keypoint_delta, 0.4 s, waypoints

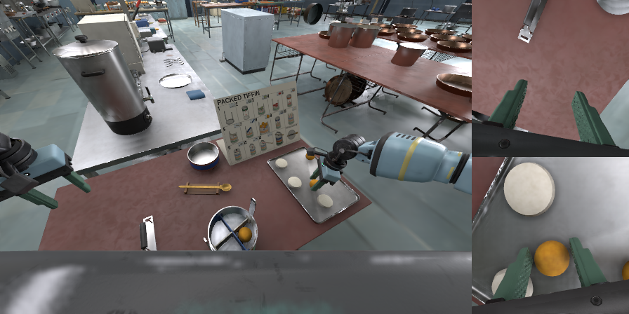R 321 557 348, -18 98 -2, 26 7 96, 47. L -399 342 180, 0 100 0, -77 0 -63, 56. Base. Head 0 49. Camera 588, 0 75 66, 100 0 0

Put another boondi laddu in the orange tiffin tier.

R500500500502501506499500494 L500500500500500500500500500 E500500
